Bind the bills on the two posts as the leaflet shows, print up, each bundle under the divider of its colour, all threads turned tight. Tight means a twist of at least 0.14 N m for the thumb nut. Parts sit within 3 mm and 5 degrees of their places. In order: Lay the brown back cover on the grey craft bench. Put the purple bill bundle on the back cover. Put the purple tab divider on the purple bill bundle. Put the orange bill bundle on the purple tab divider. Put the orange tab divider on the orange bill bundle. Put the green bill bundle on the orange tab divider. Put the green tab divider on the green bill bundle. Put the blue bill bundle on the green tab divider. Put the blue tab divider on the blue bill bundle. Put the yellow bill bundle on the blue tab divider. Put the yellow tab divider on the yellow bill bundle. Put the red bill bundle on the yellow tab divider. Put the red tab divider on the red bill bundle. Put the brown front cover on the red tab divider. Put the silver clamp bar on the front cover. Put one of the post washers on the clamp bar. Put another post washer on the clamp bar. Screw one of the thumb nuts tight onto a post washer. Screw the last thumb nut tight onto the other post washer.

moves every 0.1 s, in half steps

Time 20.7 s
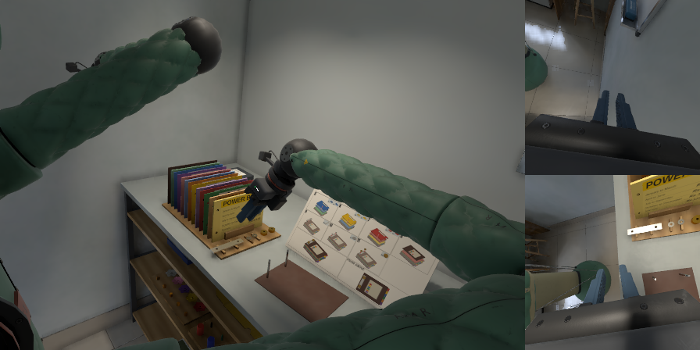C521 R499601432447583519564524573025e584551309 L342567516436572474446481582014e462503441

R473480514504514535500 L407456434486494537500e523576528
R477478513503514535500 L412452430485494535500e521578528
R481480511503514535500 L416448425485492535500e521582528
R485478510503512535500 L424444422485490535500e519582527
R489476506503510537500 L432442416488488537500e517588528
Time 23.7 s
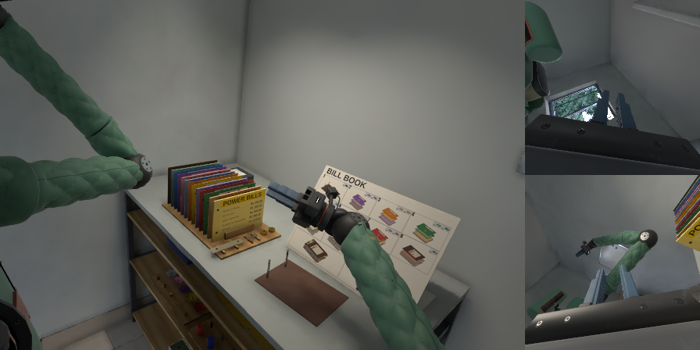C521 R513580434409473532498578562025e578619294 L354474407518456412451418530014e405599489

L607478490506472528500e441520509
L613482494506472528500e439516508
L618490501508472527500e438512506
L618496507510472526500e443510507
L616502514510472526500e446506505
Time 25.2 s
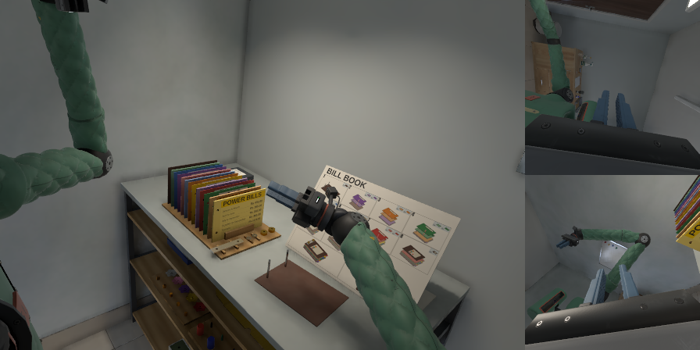C521 R513579434409473532498578562025e578619294 L422479418574500433495400495014e374596495

R501498497
L500496496
R503498497 L501494491
hold
hold
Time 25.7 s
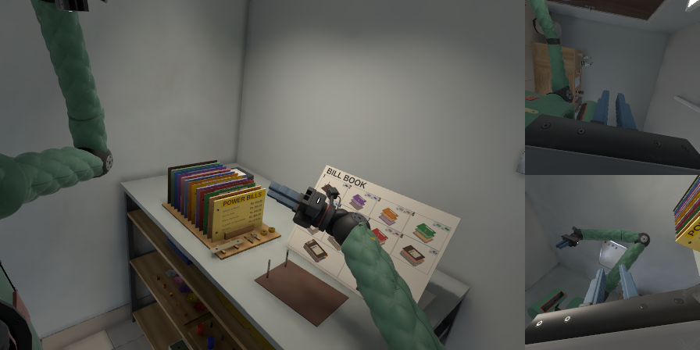C521 R514580434409473532498578562025e578619294 L422479418574500433495400495014e374595495

hold
L539516518506494511500
L579536539511486519500e489508498
L593548548515484524500e491506499
L587550551515486522500
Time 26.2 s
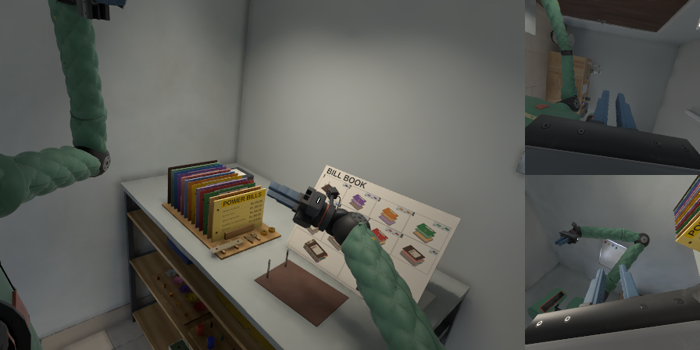C521 R514580434409473532498578562025e578619294 L435485425578513439507401488014e372595495

L584556554515486522500
L579560558517486523500e485508499
L574564560517486523500e493508498
L569566559517488522500
R500498496 L566570561518490521500
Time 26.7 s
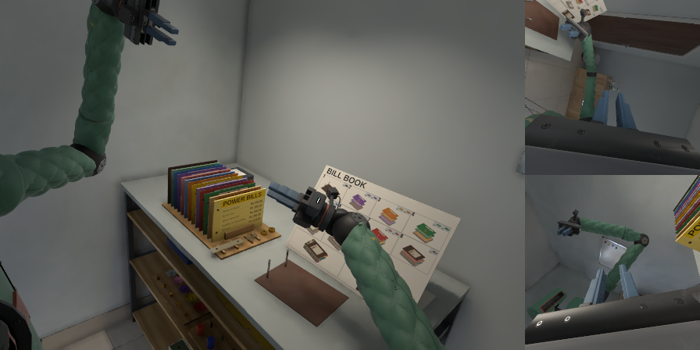C521 R513580434409473532498578562025e578619294 L455502441579537451528407476014e369595495

L562574562519492523500
L554576563518492521500e499512496
L550580565520492520500
L547582563520494520500
L541582564520496520500
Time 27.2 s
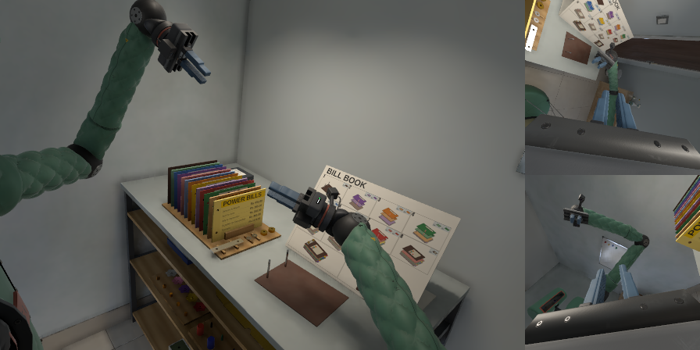C521 R514580434409473532498578562025e578619294 L470523459573558464547419464014e366597494

L536584561521496522500
L532586563523498521500
L527586560522500519500e499514496
L522590560522500519500e478502498
L518592559522500519500e461486500
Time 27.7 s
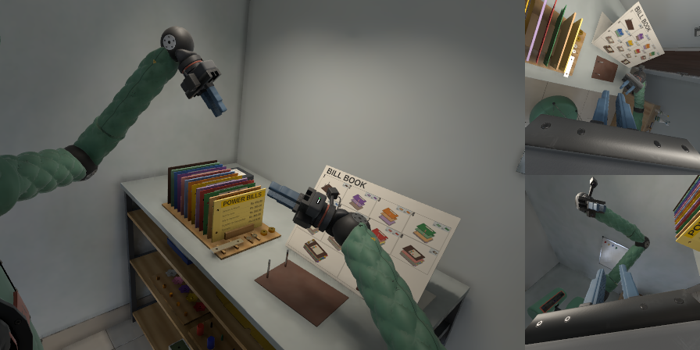C521 R514580434409473532498578562025e578619294 L478548476560577477561438450014e361598494

L512592560524502519500
L507592557525504521500
L504594556527504520500
L501596555529506519500
L496598553529508521500
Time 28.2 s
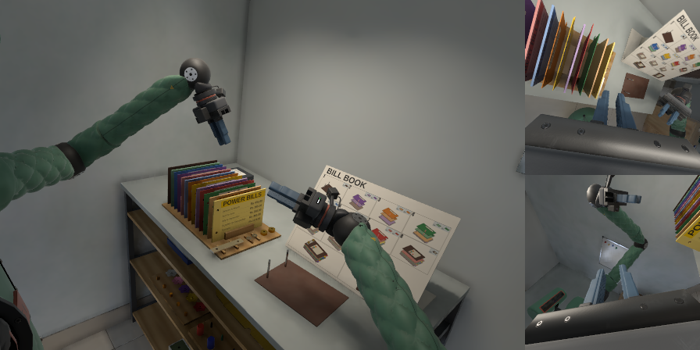C521 R514580434409473532498578562025e578619294 L480574492544590494567463436014e354598493

L490598553530508523500
L487598550531508520500
L486588544529508519500
L489578538526508518500
L492558529520508514500
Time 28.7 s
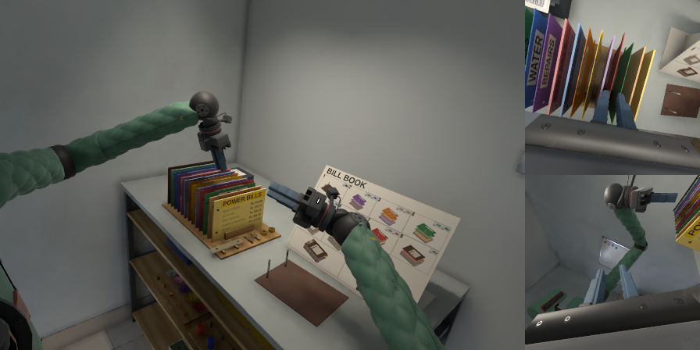C521 R513580434409473532498578562025e578619294 L477599506527595515566494425014e348600491

L494534517514504508500
L496512506
hold
hold
hold
hold
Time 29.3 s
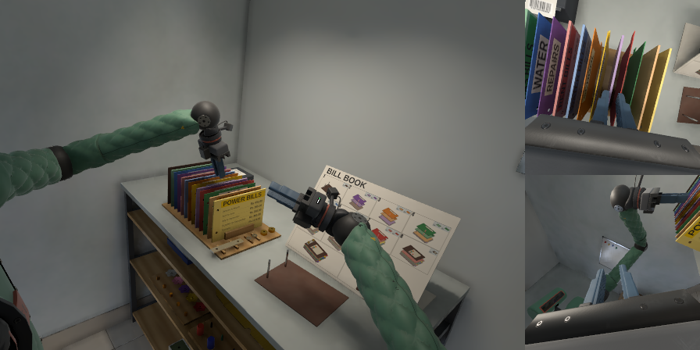C521 R514580434409473532498578562025e578619294 L476604508524595521565500424014e347600491

L501496497e506488504
Le496468508
Le495458508
Le492458507
Le494460507
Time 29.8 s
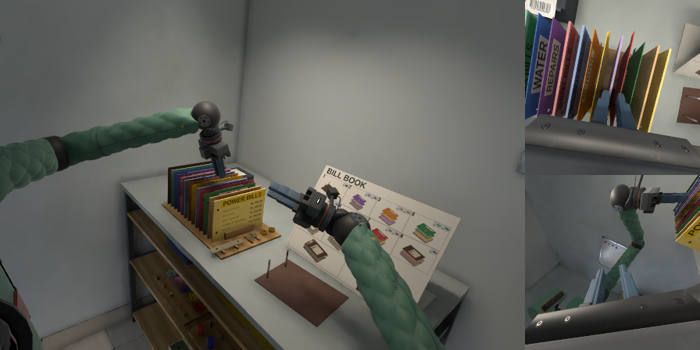C521 R514580434409473532498578562025e578619294 L477604508524595521565500424014e344592492

Le496460506
Le498464505
Le500466504
Le500464504
Le500460504
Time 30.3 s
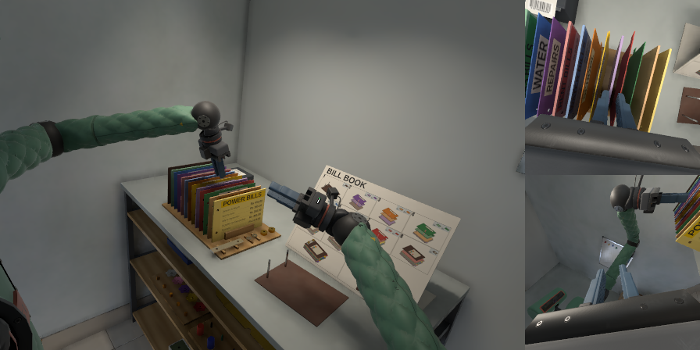C521 R514580434409473532498578562025e578619294 L477605508524595521565500424014e340580493

Le501464504
Le503466503
Le503464503
Le505470502
Re496498508 L500496496e507470502
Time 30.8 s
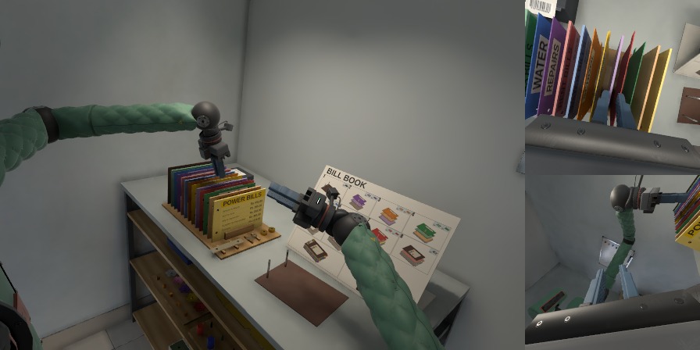C521 R514580434409473532498579562025e578619294 L477605508524595521565500424014e338570494

Le506466504
hold
hold
hold
hold
L500502500
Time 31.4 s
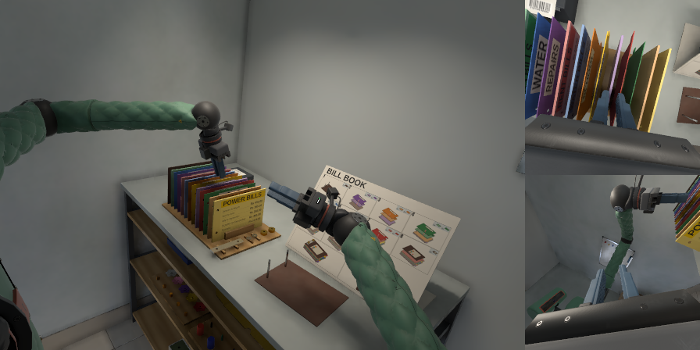C521 R514580434409473532498578562025e578618294 L477605508524595520565500424014e338565493

L500506500
L499510503
L499510503
L501514502
L505518502
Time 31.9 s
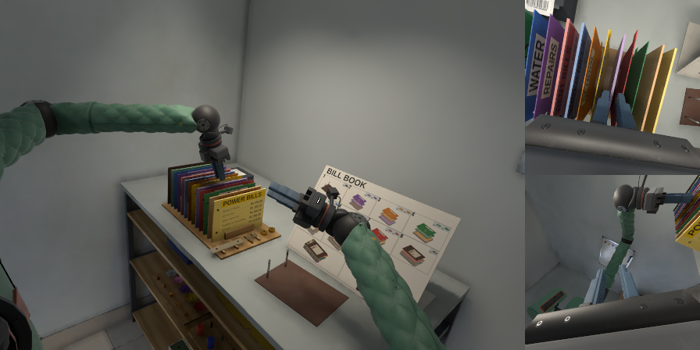C521 R514580434409473532498578562025e578618293 L477608509524595520565500424014e338567493

L508528504e519506506
L510534505
L508530505
L508520504
L504510499
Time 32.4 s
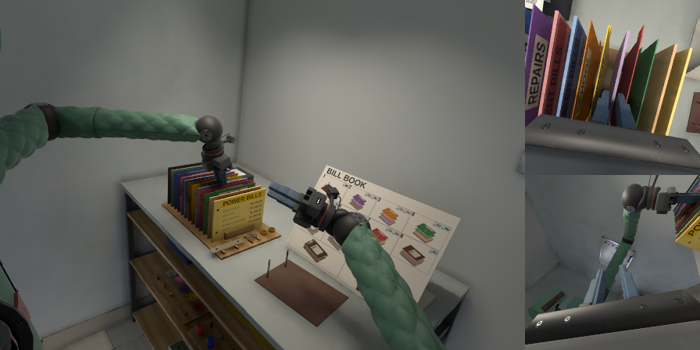C521 R514580434409473532498578562025e578619294 L479616511524595520565500424014e339568494

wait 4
L499496498
hold
L499494498
L499494498
L499496498
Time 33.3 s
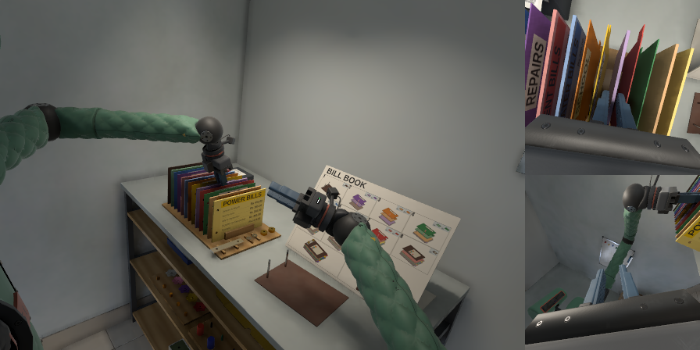C521 R514580434409473532498578562025e578619294 L479617512524595520565500424014e339568494

hold
L499496498500502500486
hold
hold
hold
L500494496
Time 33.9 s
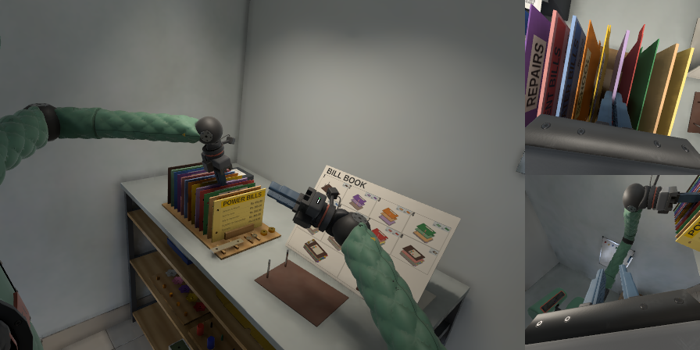C521 R514580434409473532498578562025e578619294 L479617512524595520564500423004e339569494

L500484496
L501468497
L499444498
L499420496
L499400496
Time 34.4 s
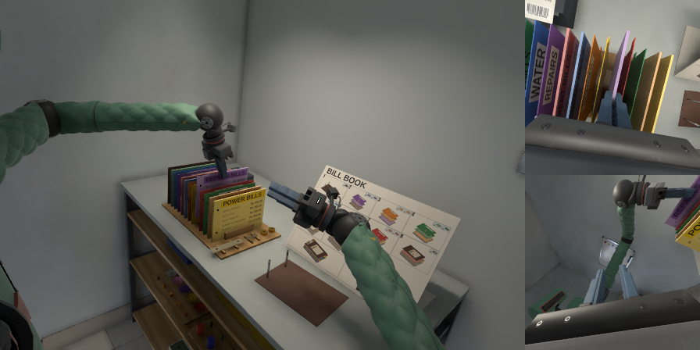C521 R514580434409473532498578562025e578619294 L479604512524595520564500423004e340566494

L500392496e523464504
L501390497
L500388496
L501398485496504500500
L503404473489508498500
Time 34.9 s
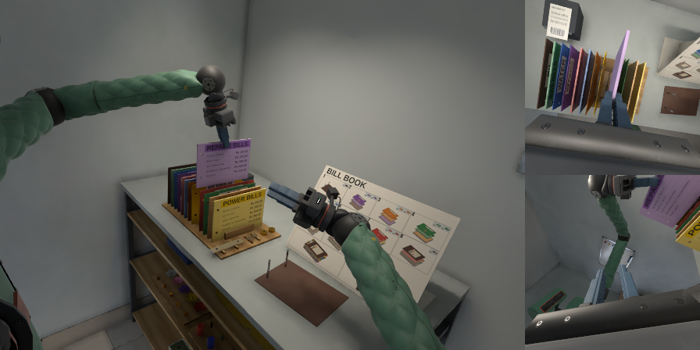C521 R514580434409473532498578562025e578619294 L479576510525595517562498422004e343557494

L505436456480514497500
L504470443475520496500
L504486437473524495500
L506488436470524494500e510508503
L506488436470522494500
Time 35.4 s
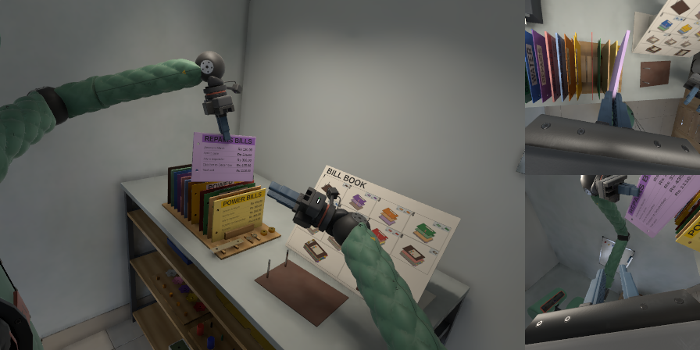C521 R514580434409473532498578562025e578619294 L481569495529595489546476415004e344556495

L506486436470522494500
L503488435470522494500
L504488437471522496500
L504488437471522496500
L503486435470524494500
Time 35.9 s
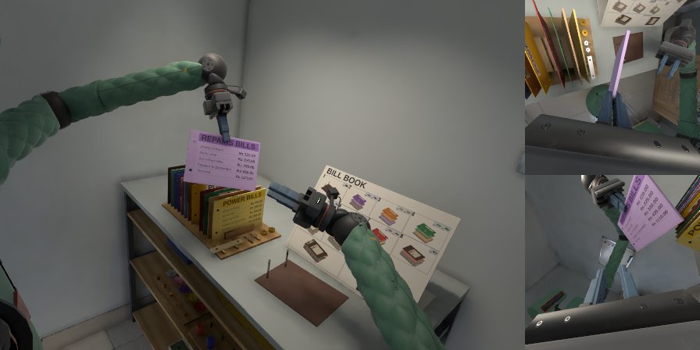C521 R514580434409473532498578562025e578619294 L482566479528587458527451417004e347559495

L502486437470524494500
L502484437471522496500
L502484437471522496500
L502484437471522496500
L502486444473520495500e529522504
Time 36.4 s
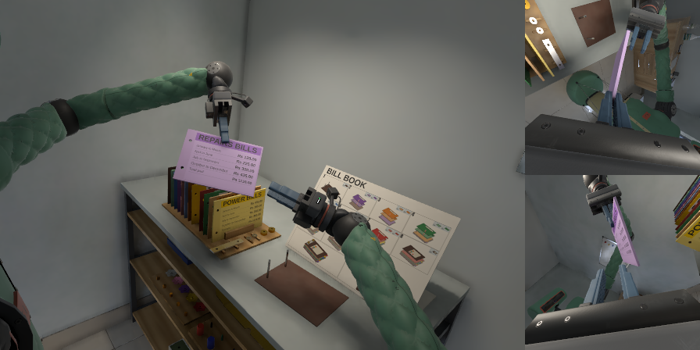C521 R514580434409473532498578562025e578619294 L482563463520571432509430429004e351564496

L501488451475518496500e527518505
L499490464482514496500
L499492475489510498500
L500492487
hold
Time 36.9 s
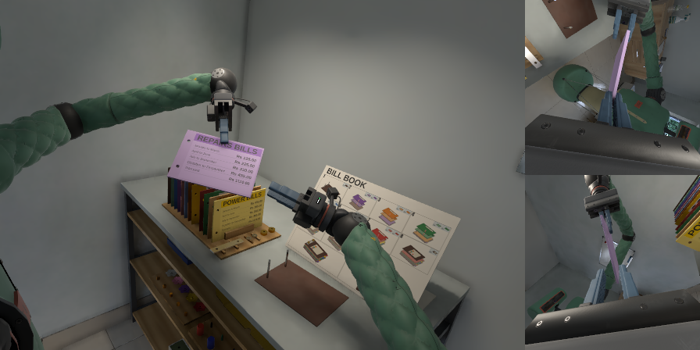C521 R514580434409473532498578562025e578619294 L482562457515562423501422437004e354567497

hold
hold
hold
R488494502
R472490506
R456484512
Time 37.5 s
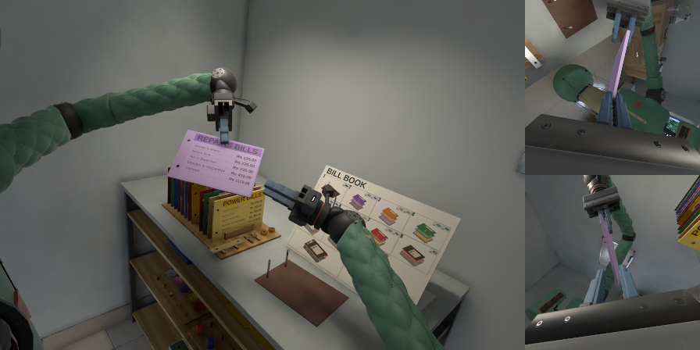C521 R510579436409473532498578562025e577619295 L483562457515562423501422437004e354567497

R446482516502502499500
R450484515
R465488509
R482492504
hold
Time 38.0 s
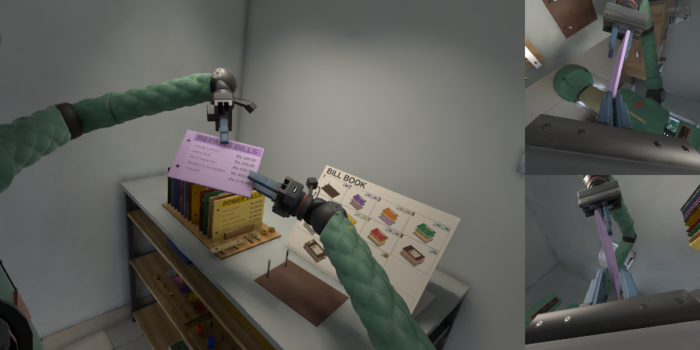C521 R500576439409473532499578563025e576619301 L483562457515562423501422437004e355567497

hold
R500498496500500500475
hold
hold
hold
hold
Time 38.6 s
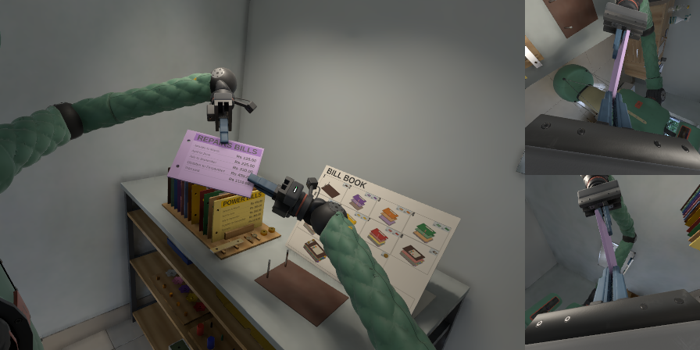C521 R500576439409473532499578563004e576619301 L482562457515562423501422437004e354567497

L500496496
L500496496500500500510
hold
hold
hold
L499496498
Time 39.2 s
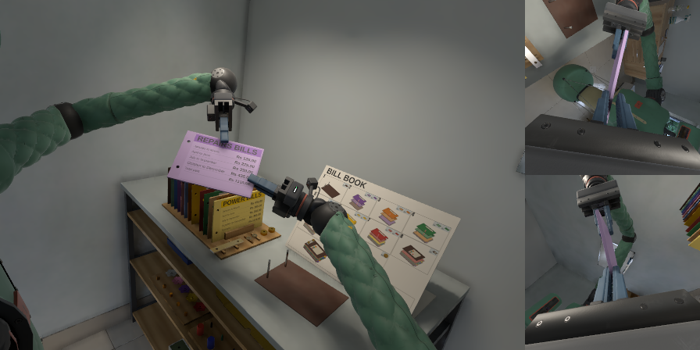C521 R500576439409473532499578562004e576619301 L483561456515562423501422437014e355567497

L498490505
R500496496 L494480519
R510502492498504501500 L489470540502498499500
R524512485493508503500 L485468561504496500500
R547526472484514504500 L480496572514488503500
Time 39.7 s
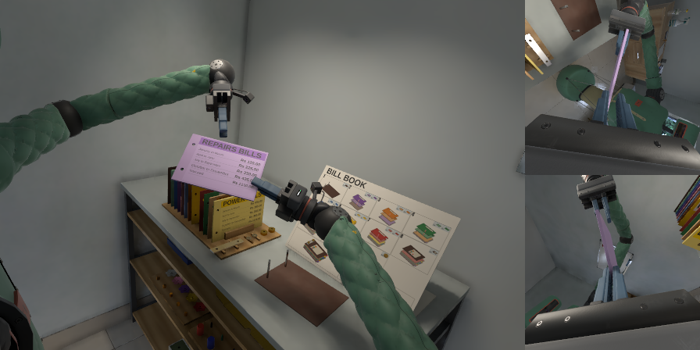C521 R504579437411474537501581559004e577619297 L480556467516564425503424436014e353565497

R564538459478518504500 L475532576525480504500
R580548451474524504500e518482395 L471554577529476504500
R585552449472526504500e516476394 L471556575530476506500
R590554449472526504500e510474396 L472556574530478506500
R588556450471524507500e506472402 L471558577532478505500
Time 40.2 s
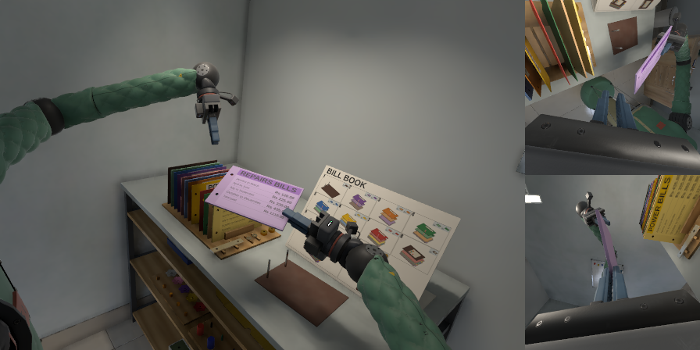C521 R526593425423484561509593535004e581613269 L473571488526582449521443421014e341565494

R586554451471524507500 L471556575529476504500
R587556448472526504500 L471556575529476504500
R587554446472526504500 L471552575530476506500
R589556447472526504500 L471552575532476505500
R585560449472524504500 L469554576532476505500
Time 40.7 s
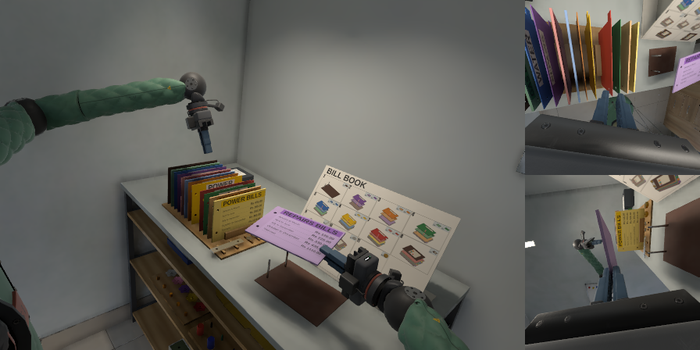C521 R550609412440501580510599507004e581603243 L464587509531593479542467415014e329566491

R576564452474522504500e496482472 L469554576530478506500e478502493
R557570464482516503500e495488470 L469552578529478504500e483500494
R538572475488512502500 L469550578531476503500
R519554489 L471546571529478504500
R504540494 L474542561525480504500
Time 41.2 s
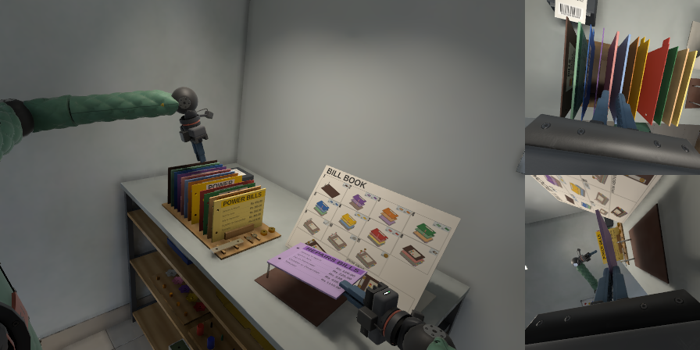C521 R561626405449510586508599492004e580599233 L456601529528596509559491420014e321567488

R499518498 L481528546518486504500
R499504498 L486516526511490502500
L493506511507494502500
hold
hold
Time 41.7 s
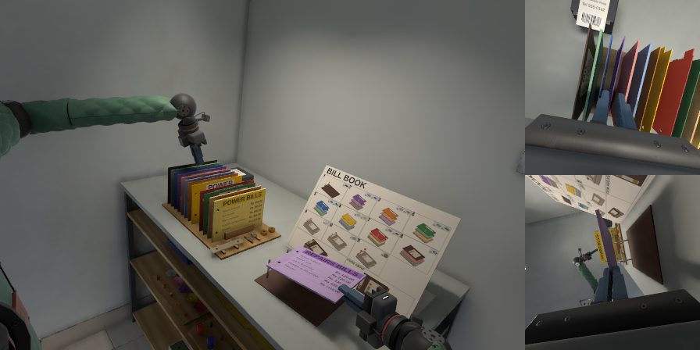C521 R561628405449511585508599492004e579601233 L454605535525595518564498424014e320568487

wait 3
L499496496
R497494499
hold
R499496498
hold
R497498499
R488498509 L503500497
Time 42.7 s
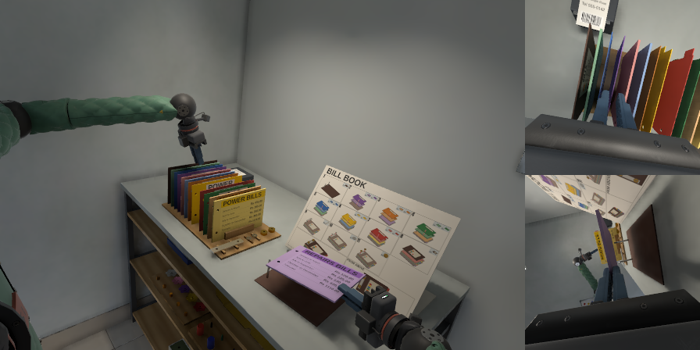C521 R560628406449511585508599492004e579601234 L454605535525595518564498424014e320568487

R479498518 L504506499
R473498525501500502500 L506510500499500498500
R475500524 L504510500
R484504515500500500500 L504512499
R494508502499500498500 L506516500
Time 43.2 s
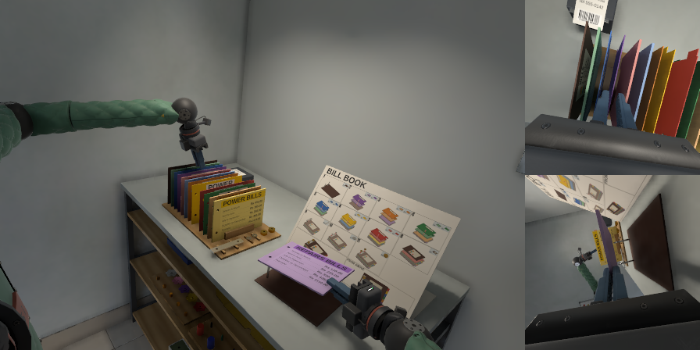C521 R555629411449511585508599492004e580603239 L456609536526595518564497424014e321569488

R499516496497500499500 L509526501
R499524498497500497500 L510534505
R499532498496500495500 L510532505
R499536498495500493500 L507520502
R499532498496500495500 L504508499
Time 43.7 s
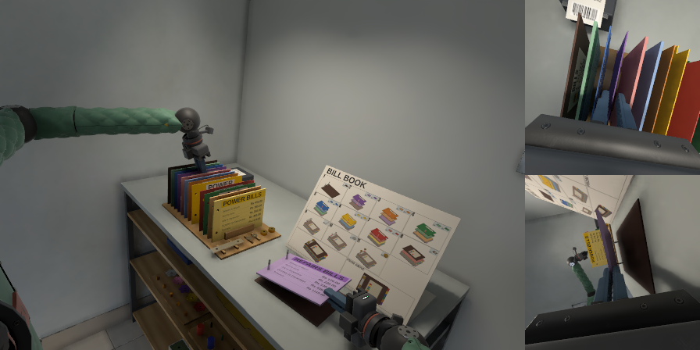C521 R555637411450517585512599488004e581603240 L458617537526595518564497424014e323571488

R499522498497500497500
R499512496
hold
R499496498
hold
R499496498500500500540 L499496498500500500486
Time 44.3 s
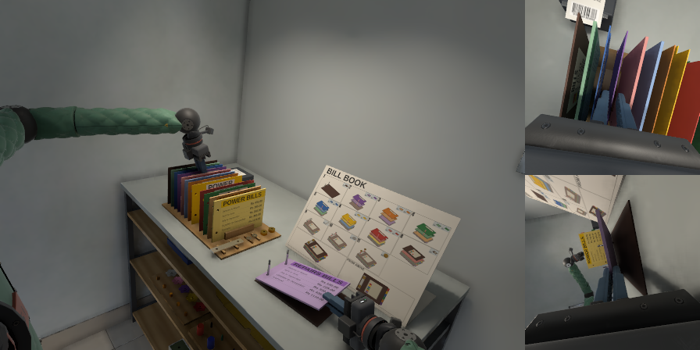C521 R555640411450519585513598486004e581603241 L458617537526595518564497424014e323571489

R499496498500500500540
R499496498502500499540
R501496497502500499540
R501498497500500500524
hold
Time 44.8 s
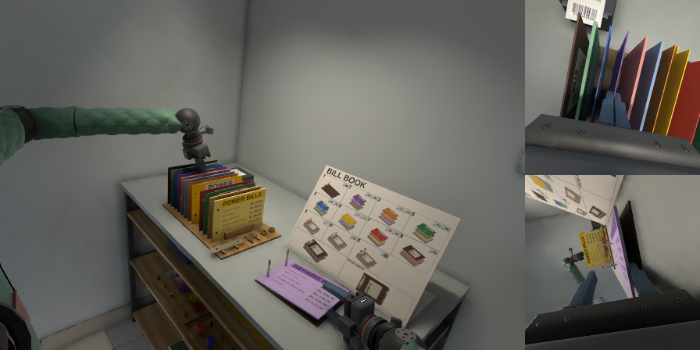C521 R555640411450519585513598486058e581603241 L458617537526595518564497424001e323571489

R500496496 L499494496
R508494486 L499482496
R517492477 L501464497
R529486459 L501436497e515482507
R536476448e495478463 L500412496
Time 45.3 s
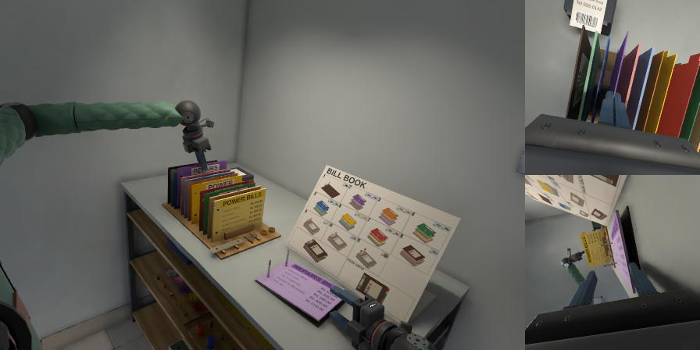C521 R559638406450519585513598486058e580601237 L458608537526595518564497424001e323569489

R534444449 L499392496
R523412464503498501500 L499384496
R496400489511492500500 L499384498
R467406515519484499500 L502386495498502501500
R447420535525478499500 L510402471491508499500
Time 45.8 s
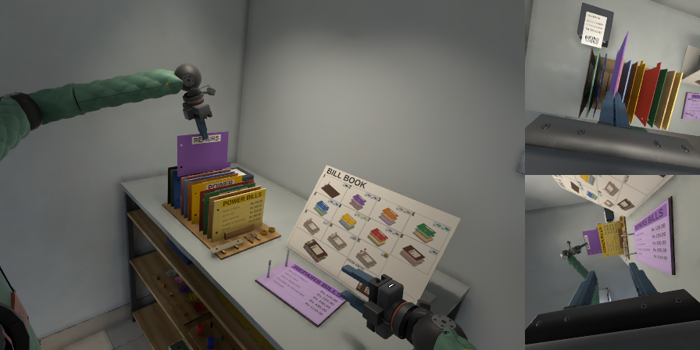C521 R559616402444511582514599496058e580594231 L458578536526595516563496423001e327562490

R436432545528476500500 L521422441482514496500
R429438550530474500500e512546583 L527450417475520496500
R427440551532474499500e510546590 L528472404471524496500e529496508
R429438550532476499500 L530486399470524494500e529498508
R428440548530476500467 L529486400470524494500
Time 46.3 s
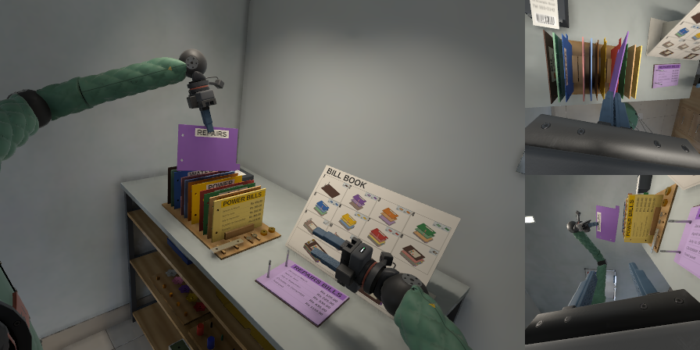C521 R540600416426491567513596526058e582605250 L466569514531594488547474416001e332559492

R430440546530476500500 L529486400468524495500
R431444545530474500500 L529486400468526495500
R432444547528474500500 L530486399468526495500
R432442547528476500500 L529484400468524495500
R436446541528478500500 L527486400468524495500
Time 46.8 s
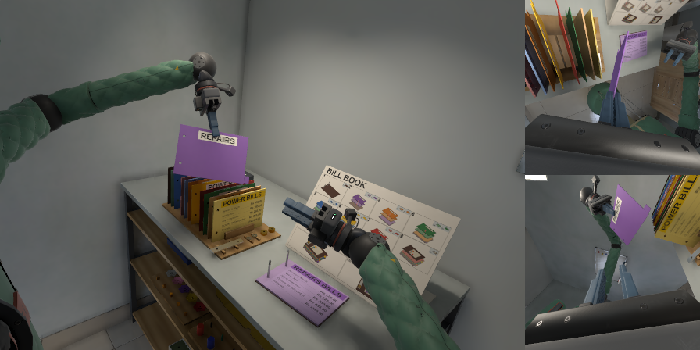C521 R522586429413477544504585552025e581615278 L473566488528585455526448418001e339562494

R442452534525480499500e484518600 L527484400468524495500e547514510
R460464526519486499500 L528484398468526495500e551516511
R475476514511492500500 L529484400468526495500e555522511
R489488504504496500500 L526484405471524496500e555524511
L523484419473520495500
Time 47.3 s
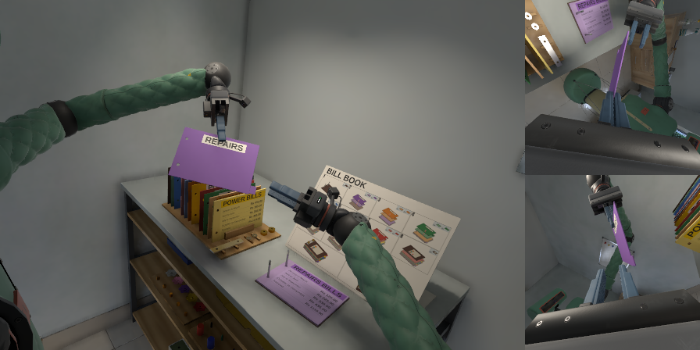C521 R514580435409473532499578562025e578617293 L480562463518568429506427432001e350565496

L515488439480514497500
L509490460487508499500
L503494480493504498500
hold
hold
hold
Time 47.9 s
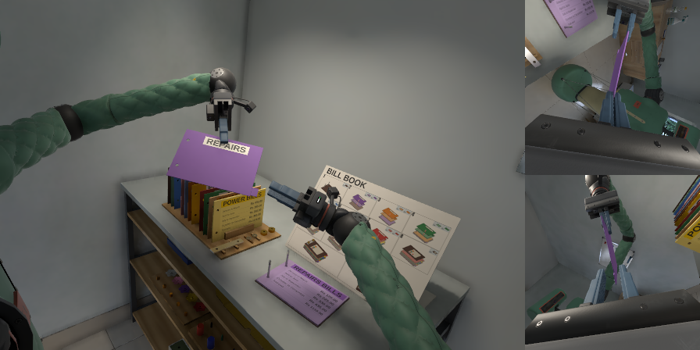C521 R514579435409473532499579562025e579617294 L482561457515561422502421438001e354568497

hold
L500496496
R500498496 L502498495
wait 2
L499496496
hold
R493494498
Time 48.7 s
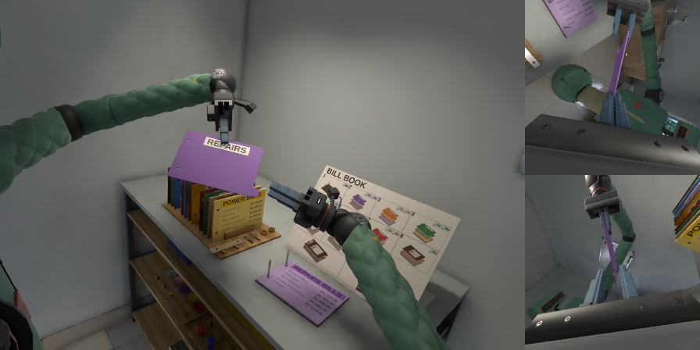C521 R514580435409473532499579562025e579617293 L483561456515561422502421438001e355568497

R480492503
R462488508
R445484512502498499500
R444482510
R454486509
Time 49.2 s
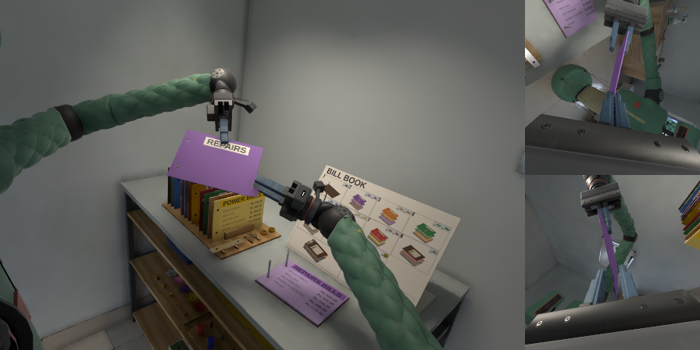C521 R504577437409473531498578562025e577618299 L482561457515561422502421438001e355568497

R472490504501500502500
hold
hold
R500498496500500500475
hold
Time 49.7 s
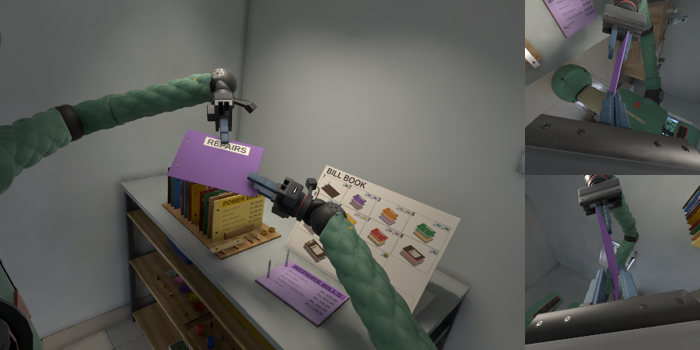C521 R500576438409472531498578563025e577618301 L483561456515561422502421438001e355568497

hold
hold
hold
hold
L500496496500500500513
hold
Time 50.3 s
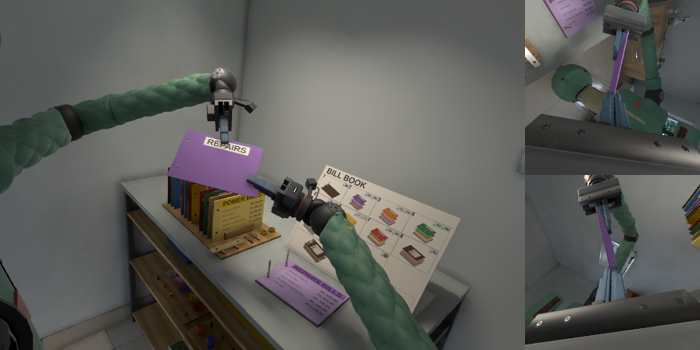C521 R500576438409472531498578562001e577618301 L483561456515562423502422438001e355568497

hold
hold
L500496500
L497488510
R503498497 L493476522
